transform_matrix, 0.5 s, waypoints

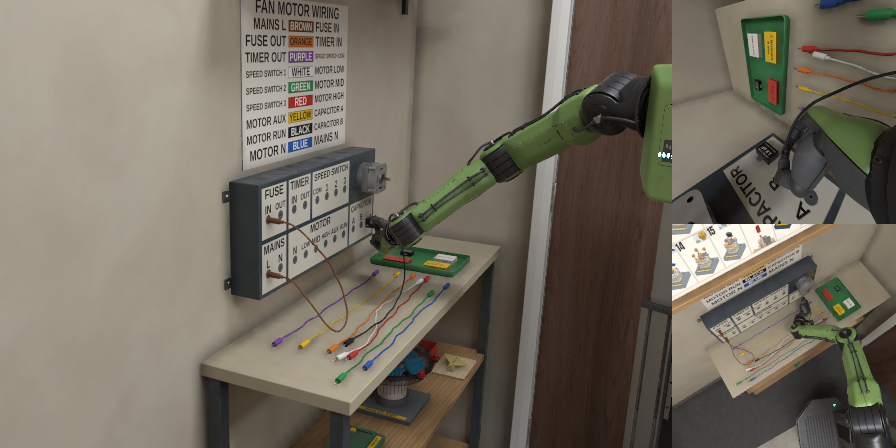R 144 -805 160, -6 -98 20, -44 -15 -89, 1, tips 17 34 106, 18 56 109, 7 45 63, -10 43 56. Base. Camera 1355 576 647, -60 -76 -25, -79 61 2
matrix: -0.896 -0.440 -0.065 0.144 0.145 -0.151 -0.978 -0.805 0.421 -0.885 0.199 0.160; gripper: 0.001; thumb: 0.017 0.034 0.106; index: 0.018 0.056 0.109; middle: 0.007 0.045 0.063; ring: -0.010 0.043 0.056
base: 0.000 0.000 0.000

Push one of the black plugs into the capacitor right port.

matrix: -0.899 -0.437 -0.026 0.149 0.104 -0.156 -0.982 -0.812 0.425 -0.886 0.186 0.159; thumb: 0.017 0.038 0.105; index: 0.019 0.050 0.105
base: 0.000 0.000 -0.001
